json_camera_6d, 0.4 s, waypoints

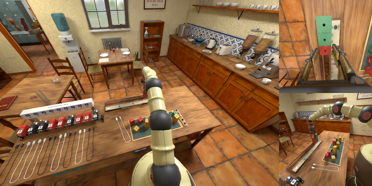R 62 -32 1190, 0 72 69, 25 67 -70, 51. Base. Camera 947, 0 -73 -69
{"arm": {"position": [0.062, -0.032, 1.190], "rotation": [0.969, -0.174, 0.179, 0.249, 0.672, -0.697], "gripper": 0.051}, "base": [0.000, 0.000, 0.000]}

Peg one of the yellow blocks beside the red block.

{"arm": {"position": [0.061, -0.054, 1.162], "rotation": [0.976, -0.155, 0.156, 0.219, 0.683, -0.697], "gripper": 0.058}, "base": [0.000, 0.000, 0.000]}
